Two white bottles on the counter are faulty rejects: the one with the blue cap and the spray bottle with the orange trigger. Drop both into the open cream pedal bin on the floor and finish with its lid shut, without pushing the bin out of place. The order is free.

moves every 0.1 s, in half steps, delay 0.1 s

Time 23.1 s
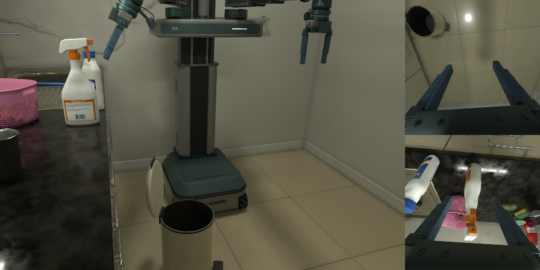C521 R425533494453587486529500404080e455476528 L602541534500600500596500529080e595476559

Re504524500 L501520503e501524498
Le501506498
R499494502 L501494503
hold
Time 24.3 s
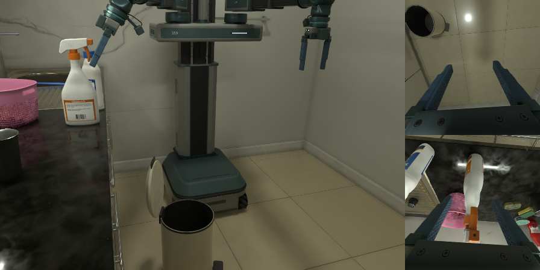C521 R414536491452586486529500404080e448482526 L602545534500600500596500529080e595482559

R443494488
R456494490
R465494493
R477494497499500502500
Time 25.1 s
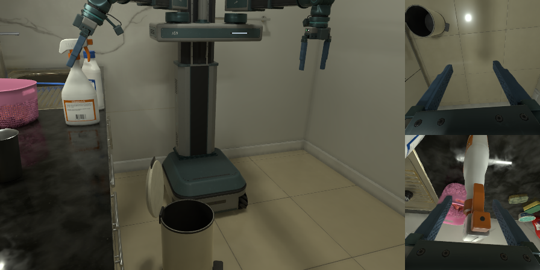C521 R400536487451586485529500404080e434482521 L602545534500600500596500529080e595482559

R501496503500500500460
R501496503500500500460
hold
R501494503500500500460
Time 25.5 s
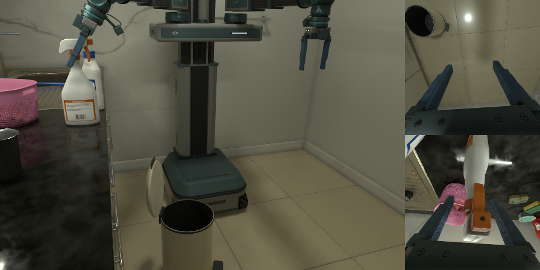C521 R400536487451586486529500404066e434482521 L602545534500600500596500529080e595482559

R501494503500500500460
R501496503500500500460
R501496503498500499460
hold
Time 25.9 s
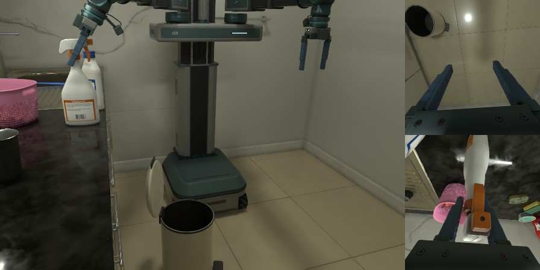C521 R400536487451586486529500404032e434482521 L602545534500600500596500529080e595482559

hold
R500496500500500500500
hold
hold
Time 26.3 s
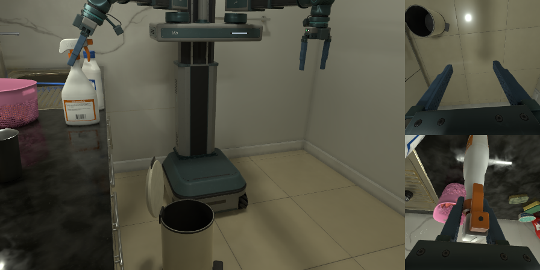C521 R400536487451586486529500404033e434482521 L602545534500600500596500529080e595482559

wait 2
R501494503
R501484503e500490500 L499486502e501490498
R499470502e500474500 L501470503e501474498
R500456504e498462499 L501456503e501462498
R503452506e504462500 L503458504e501462498
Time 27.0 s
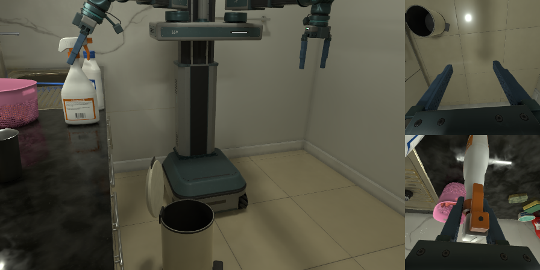C521 R400534486451586485529500404033e434480521 L602543534500600500596500529080e595480559

R504464505e504476497 L501470503e501476498
Re500492496 Le501492498
hold
hold
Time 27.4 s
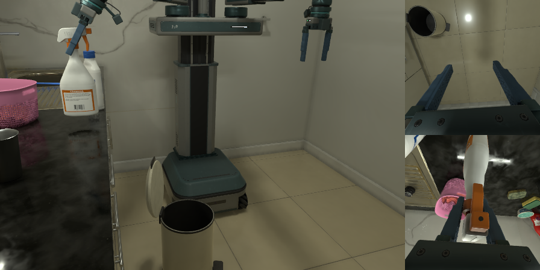C521 R400528487451586485529500404033e434474521 L602537534500600500596500529080e595474559

L503498504
hold
R508492506500498500500
R517492511500494500500
R533492522500488500500
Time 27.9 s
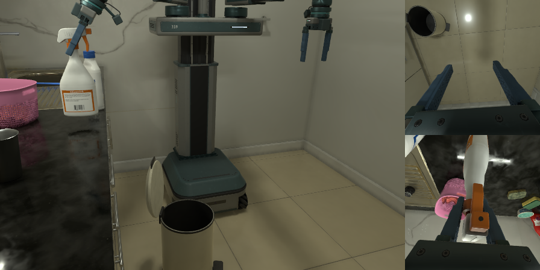C521 R400529487451586485529500404033e435474522 L602537534500600500596500529080e595474559

R552492535501480498500
R570492547501474498500
R582492555501468498500
R589492559500464500500
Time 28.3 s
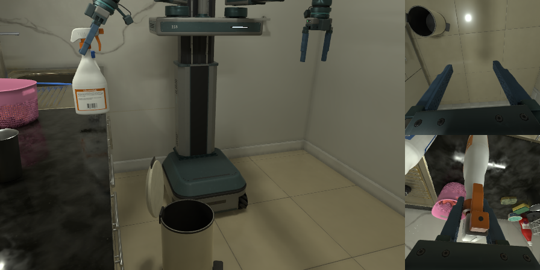C521 R410529493453586479542500409033e442474532 L602537534500600500596500529080e595474559

R589492559500464500500
R590492560501464498500
R590494560501464498500
R589494559501464498500
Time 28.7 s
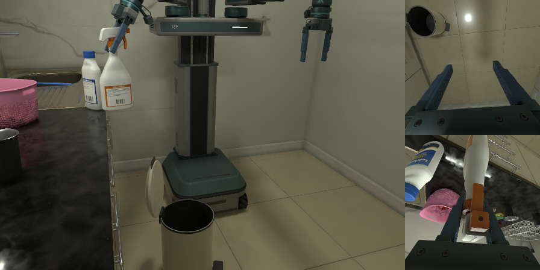C521 R428528506460586467564500423033e454474552 L602537534500600500596500529080e595474559

R590492560501464498500
R590492560500464500500
R592494561500464500500
R590494560501464498500
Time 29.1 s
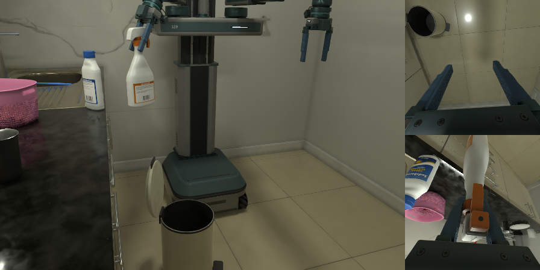C521 R447528518471586458582500443033e465474570 L602537534500600500596500529080e595474559

R590494560503464499500
R585494557502466501500
R575494551500472500500
R557494542501478498500
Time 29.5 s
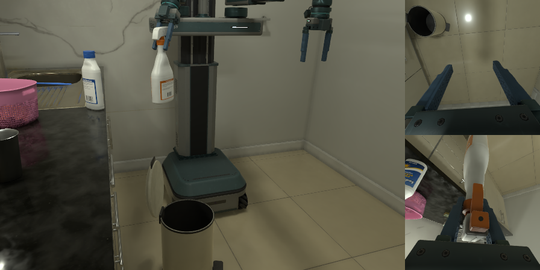C521 R465528530482586452594501466033e474474586 L602537534500600500596500529080e595474559

R539494530501484498500
R523494517500490500500
hold
R503494504
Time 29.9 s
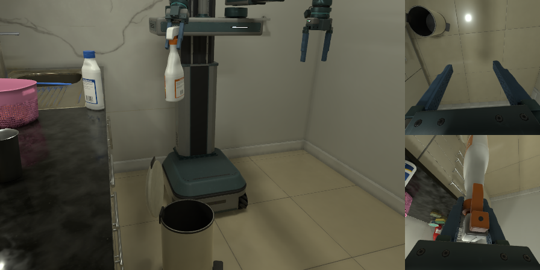C521 R474528537489586450598500478033e478474593 L602537534500600500596500529080e595474559

hold
hold
R500496504
R500500504e500506500 L501502503e500506500
R498508504e500514500 L501510503e500514500
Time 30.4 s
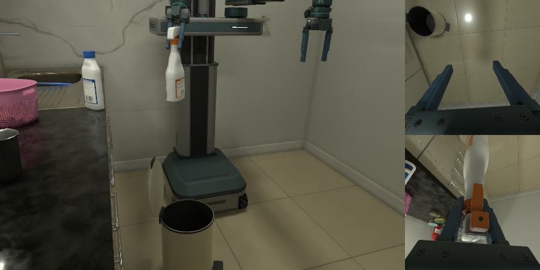C521 R475528537489586450598500479033e478474593 L602537534500600500596500529080e595474559

R498516504e500522500 L499518502e500522500
R501522503e500528500 L499524502e500528500
R501528503e500534500 L499530502e500534500
R500534504e500540500 L501536503e500540500
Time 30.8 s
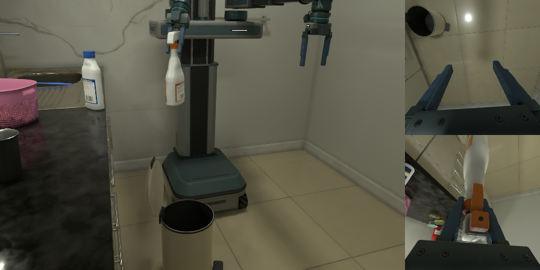C521 R475533537489586450598500478033e478478593 L602542534500600500596500529080e595478559

R500540504e499542497 L501544503e500542500
R500548504e498546495 L500550504e500546500
R501552503e498546490 L500556504e500546500
R501550503e499546493 L501554503e501546498
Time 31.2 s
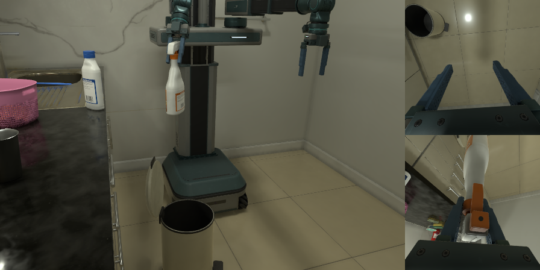C521 R475543537489586451598500478033e478487593 L602552534500600500596500529080e595487559

R501548503e499546497 L499554502e501546498
R502548505e501544498 L499554502e501544498
R500548504e501546498 L499554502e501546498
R501550503e499546497 L501556503e501546498
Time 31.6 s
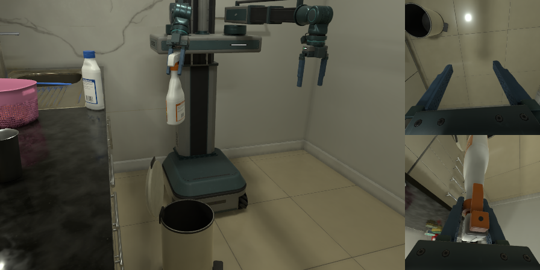C521 R475552537489587451598500478033e478497593 L602560534500600500596500529080e595497559

R501548503e499544497 L501554503e501544498
R501548503e501544498 L501554503e501544498
R500548504e501544498 L501554503e501544498
R500548504e499544497 L499554502e501544498
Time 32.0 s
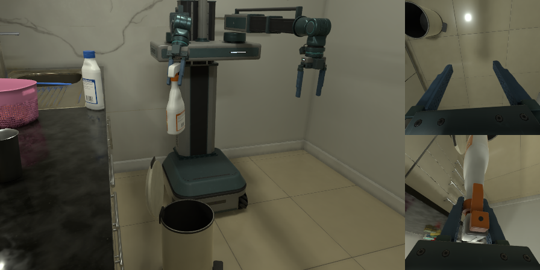C521 R475563537489587451598500478033e478507593 L602572534500600500596500529080e595507559

R500548504e499544497 L499556502e501544498
R501550503e500544496 L499556502e501544498
R501546503e501544498 L501552503e501544498
R501548503e501546498 L501554503e501546498
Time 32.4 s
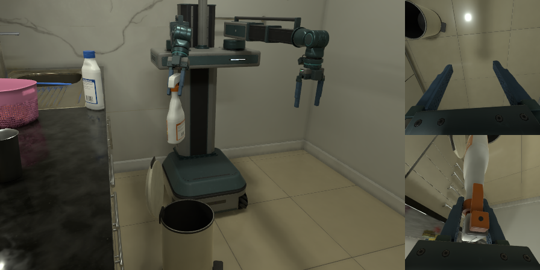C521 R475573537489587451598500478033e478517593 L602582534500600500596500529080e595517559

R501548503e499544497 L501554503e501544498
R501548503e499544497 L499554502e501544498
R500548504e499544497 L499556502e501544498
R500550504497500501500e499546497 L499556502e501546498
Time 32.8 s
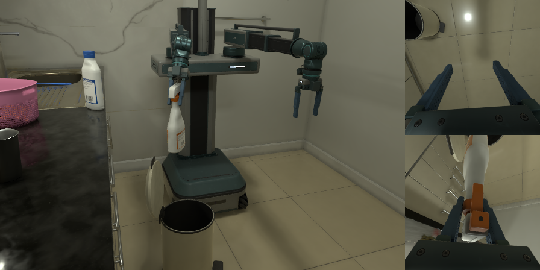C521 R475583537489587451598500478033e478527592 L602592534500600500596500529080e595527559

R501550503e499544497 L501556503e501544498
R501548503e499544497 L501556503e501544498
R501546503e500544500 L501554503e501544498
R500546504e500546500 L499554502e501546498
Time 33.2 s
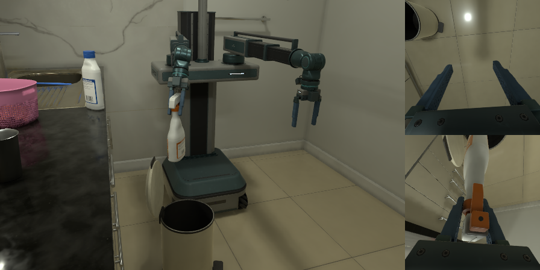C521 R475593537489587451598500478033e478537592 L602602534500600500596500529080e595537559

R501548503e499546497 L500554500e501546498
R501548503e499544497 L500554500e501544498
R501548503e499544497 L501556503e500544500
R501548503e500546500 L501554503e500546500
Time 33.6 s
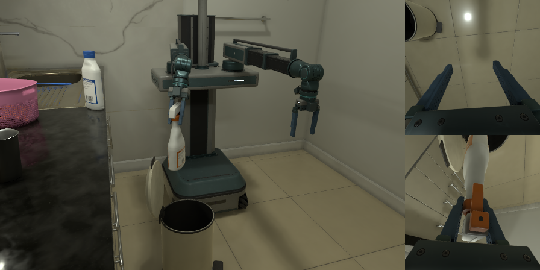C521 R475603537489587451598500479033e478547592 L602612534500600500596500529080e595547559

R501548503e498546499 L501554503e500546500
R499546502e500544500 L499554502e500544500
R498546504e500544500 L499552502e500544500
R500546504e500544500 L499552502e501544498
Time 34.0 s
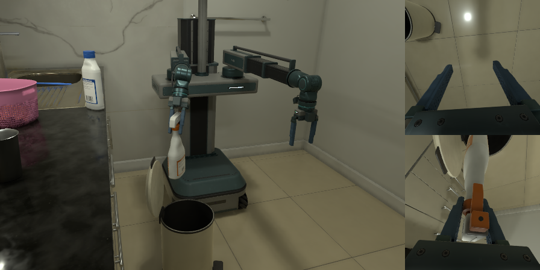C521 R475613537489587451598500478033e478557592 L602622534500600500596500529080e596557559

R501544503e501544503 L499550502e501544498
R501538503e502546505 L499544502e501546498
R501530503e501540507 L502536501e501540498
R501520503e501528503 L502524501e501528498
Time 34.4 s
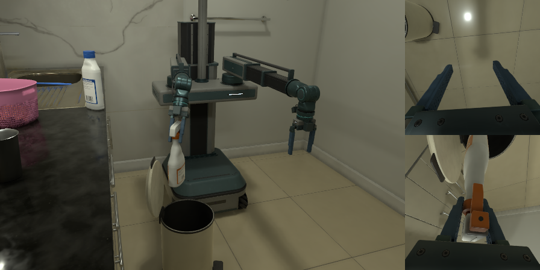C521 R475623537489586450598500479033e478567593 L602631534500600500596500529080e595567559

R501510503e500518500 L501512503e500518500
R501504503e499510497 L499506502e500510500
Re499506497 Le500506500
hold
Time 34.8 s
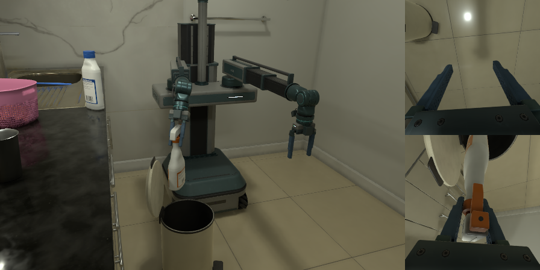C521 R475626537489586450598500479033e478571593 L602635534500600500596500529080e596571559

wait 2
R499498502 L499502502
R498506504e499512502 L501508503e500512500
R501514503e500522504 L501518503e500522500
R501522503e501530503 L499526502e500530500
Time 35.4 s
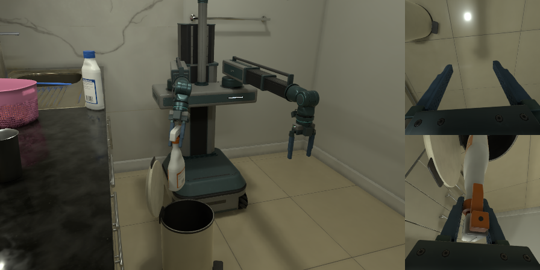C521 R475627537489586450598500478033e478572593 L602636535500600500596500529080e595572559

R501526503e500534500 L500528500e501534498
R498532504e500538500 L500534500e501538498
R501538503e499540497 L501542503e500540500
R501544503e500544496 L501548503e500544500
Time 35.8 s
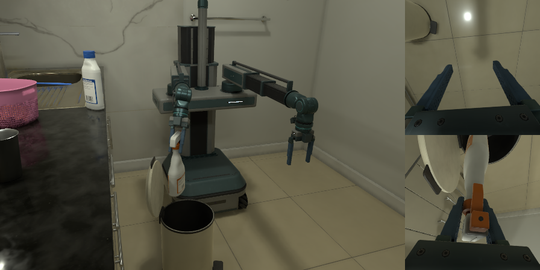C521 R475634537489586450598500478033e478579593 L602643534500600500596500529080e596579559

R501550503e499546493 L499554502e500546500
R499550502e499544493 L500554500e501544498
R501550503e500544496 L499554502e500544500
R501548503e499544497 L499554502e500544500
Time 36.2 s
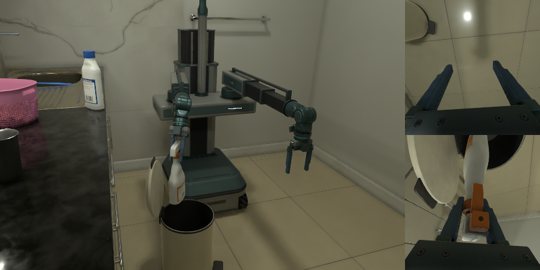C521 R475645537489587451598500478033e478589592 L602653534500600500596500529080e595589559

R501546503e500544500 L499554502e500544500
R501548503e499544497 L500556500e501544498
R501548503e501546498 L502554501e501546498
R501548503e501544498 L502554501e500544500
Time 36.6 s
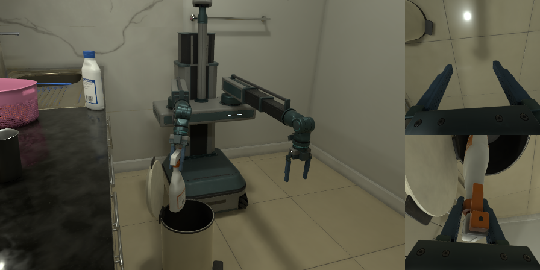C521 R475655537489587451598500478033e478599593 L602663534500600500596500529080e595599559

R499546502e500544500 L501554503e500544500
R501548503e498544499 L499554502e500544500
R501548503e499544497 L499554502e500544500
R501548503e499544497 L500556500e500544500
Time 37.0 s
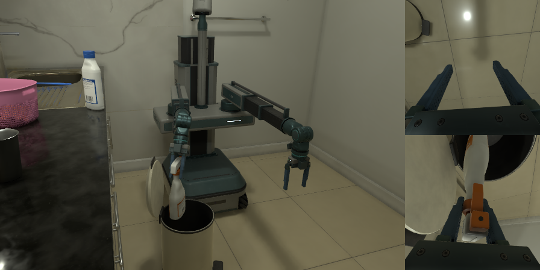C521 R475665537489587451598500479033e478609592 L602673535500600500596500529080e596609559

R499546502e500544500 L500552500e500544500
R499546502e500544500 L499554502e500544500
R501546503e501544498 L499554502e500544500
R501548503e499544497 L500554500e500544500
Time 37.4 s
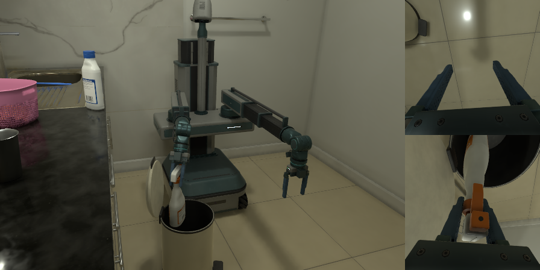C521 R475675537489587451598500478033e478619593 L602683535500600500596500529080e595619559

R501548503e499544497 L502556501e501544498
R499548502e499546497 L501556503e500546500
R502548501e499544497 L499556502e500544500
R502548501e499546497 L500556500e500546500
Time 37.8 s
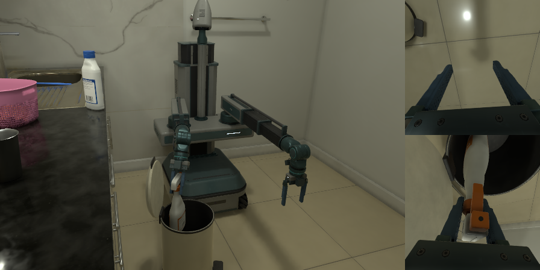C521 R475685537489587451598500478033e478629592 L602693535500600500596500529080e596629559

R501548503e500546500 L500554500e501546498
R499546502e500544500 L502554501e500544500
R499548502e498544499 L499554502e500544500
R501546503e500546500 L499554502e500546500
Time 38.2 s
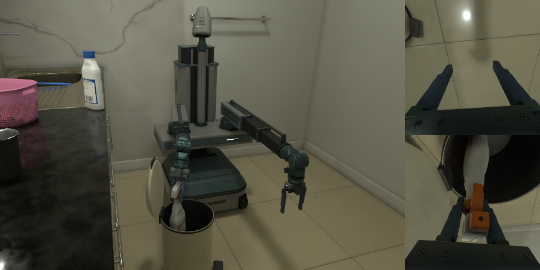C521 R475695537489587451598500479033e478639592 L602703534500600500596500529080e596639559

R501546503e500546500 L500554500e500546500
R501548503e499544497 L500554500e501544498
R499546502e499544497 L500554500e500544500
R499546502e500544500 L499552502e500544500
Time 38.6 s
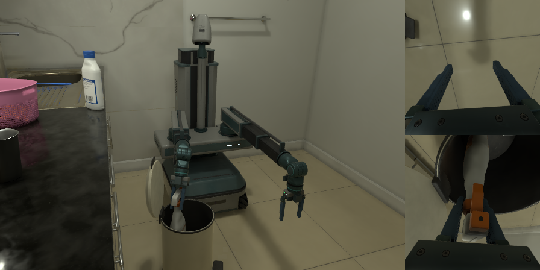C521 R475705537489587451598500479033e478649592 L602713534500600500596500529080e595649559

R502546501e500544500 L499552502e500544500
R502548501e501544498 L500554500e500544500
R501544503e500544500 L500550500e501544498
R499540502e500544504 L502546501e500544500
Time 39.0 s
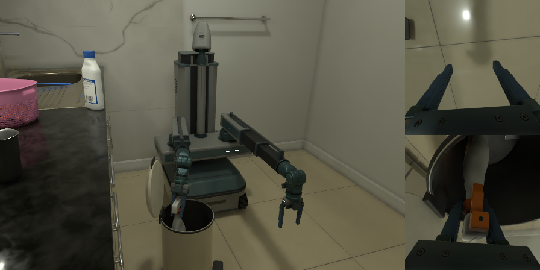C521 R475715537489587451598500478033e478659592 L602723534500600500596500529080e595659559

R499532502e501542507 L502538501e500542500
R501524503e500532504 L500528500e500532500
R501514503e501522503 L499516502e500522500
R502506501e499514497 L499508502e500512500
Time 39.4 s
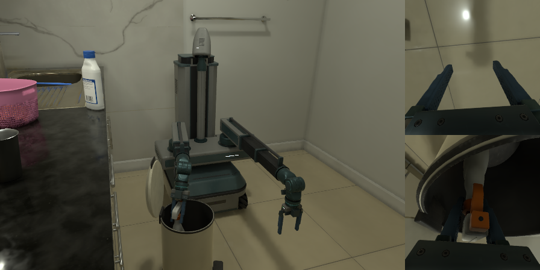C521 R475722537489586450598500479033e478668593 L602731534500600500596500529080e596667559

R500500500e499506497 L500502500e500506500
Re499502497 Le501502498
hold
hold
R499498502500500500524
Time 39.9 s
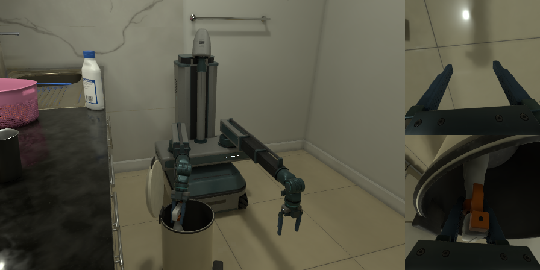C521 R475723537489586450598500479033e478669593 L602732534500600500596500529080e595669559

hold
hold
R502496501
hold
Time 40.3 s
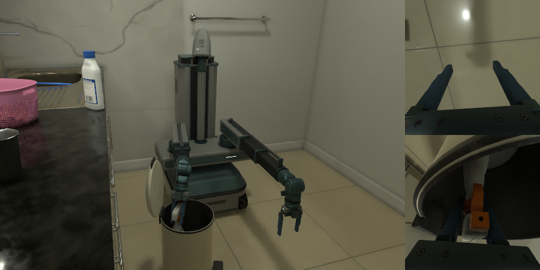C521 R475723537489586450598500479035e478669593 L602732534500600500596500529080e595669559

hold
hold
hold
hold
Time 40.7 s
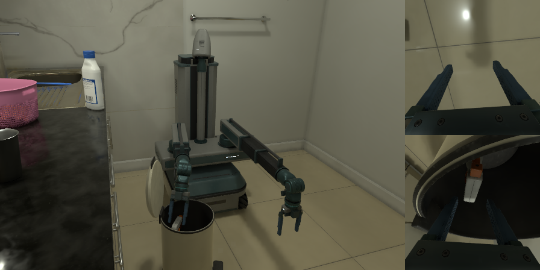C521 R475723537489586450598500479057e478669593 L602732534500600500596500529080e595669559

hold
hold
hold
hold
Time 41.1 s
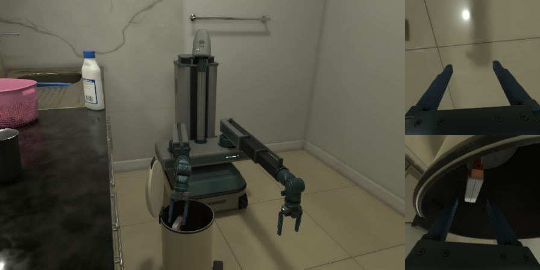C521 R475723537489586450598500479057e478669593 L602732534500600500596500529080e595669559

R499496502
hold
hold
hold
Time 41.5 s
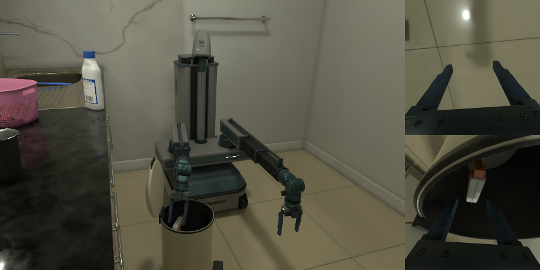C521 R475723537489586450598500479057e478669593 L602732534500600500596500529080e595669559

hold
hold
R500492500 L500492500
R500486500 L500486500
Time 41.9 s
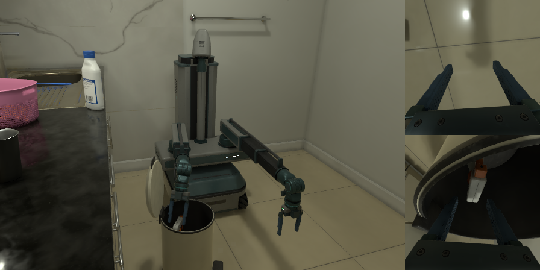C521 R475723537489586450598500479057e478669593 L602732534500600500596500529080e595669559

R500478500e500482500 L499478502e500482500
R500472500e500476500 L499472502e499476502
R500464500e500468500 L500464500e500468500
R499458502e499462502 L500458500e500462500
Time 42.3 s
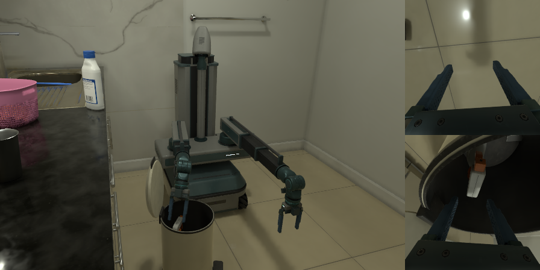C521 R475719537489586450598500479057e478666593 L602728535500600500596500529080e595666559

R499452502e499458502 L502452501e502458501
R500446500e500456504 L502446501e502456501
R500440500e501456507 L500440500e500456500
R502440501e501454507 L499438502e500454500
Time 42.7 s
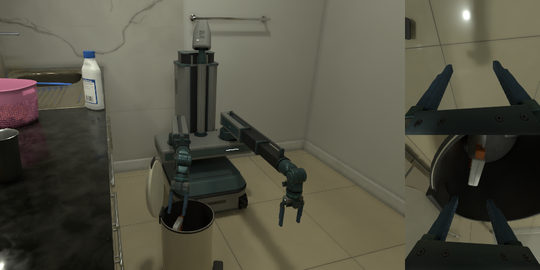C521 R475709537489586450598500479057e478657593 L602718535500600500596500529080e596657559

R501442503e500456504 L499438502e500456500
R499442502e501456503 L500438500e500456500
R500440500e498456504 L500436500e500456500
R500442500e499456502 L500438500e500456500
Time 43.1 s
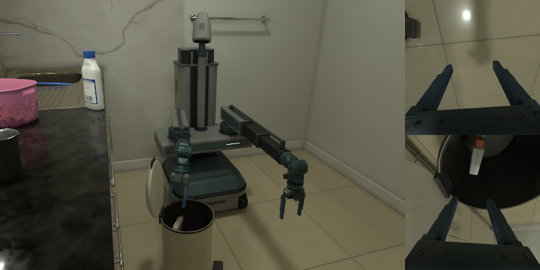C521 R475699537489585449598500479057e478647594 L602708535500600500596500529080e596647559

R500444500e500456500 L499438502e500456500
R499444502e500454500 L500438500e500454500
R499444502e499456502 L500438500e500456500
R500444500e499456502 L500438500e500456500
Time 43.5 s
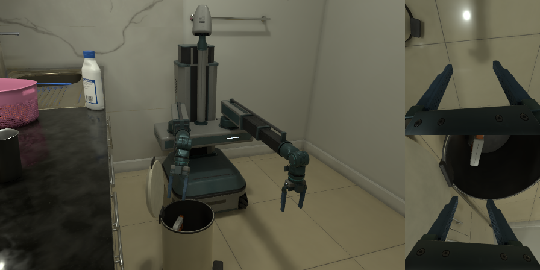C521 R475689537489585449598500479057e478637594 L602698534500600500596500529080e595637559

R500442500e499454502 L499438502e500454500
R500442500e501456503 L499438502e500456500
R499442502e500456504 L500436500e500456500
R499444502e500454500 L500440500e500454500
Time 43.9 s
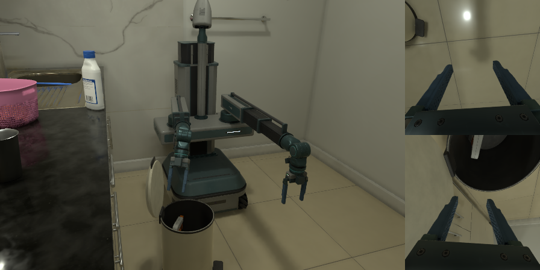C521 R475679537488585449598500478057e478627594 L602688535500600500596500529080e595627559

R499444502e499456502 L500438500e500456500
R500444500e500456500 L499438502e500456500
R500444500e499456502 L501438503e500456500
R500444500e501456503 L501438503e500456500
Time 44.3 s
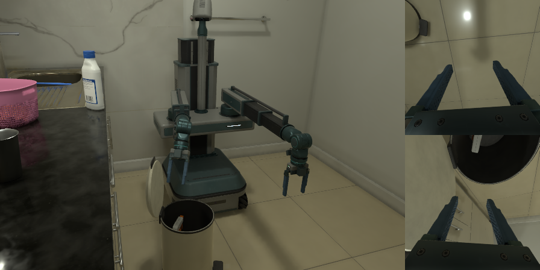C521 R475669537489585449598500479057e478617594 L602678535500600500596500529080e595617559

R499444502e501456503 L500438500e500456500
R499444502e501456503 L500438500e501456498
R502442501e501454503 L500436500e500454500
R502442501e501454503 L499438502e500454500
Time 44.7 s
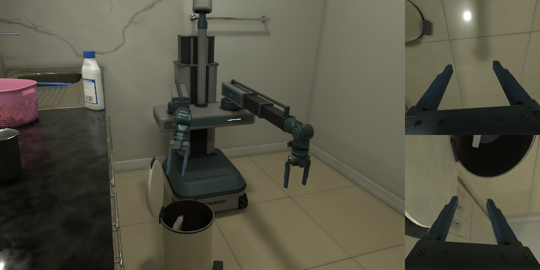C521 R475659537489585449598500478057e478607594 L602668534500600500596500529080e595607559

R499442502e499456502 L499438502e500456500
R499442502e499454502 L500438500e500454500
R500444500e500456500 L500440500e500456500
R500444500e500454500 L500438500e500454500
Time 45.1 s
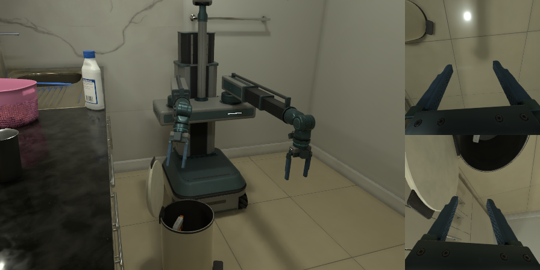C521 R475649537489585449598500479057e478597594 L602658534500600500596500529080e595597559

R499442502e499456502 L499438502e500456500
R499442502e501454503 L499438502e500454500
R499444502e500456500 L501438503e500456500
R500448500e499456497 L502442501e500456500
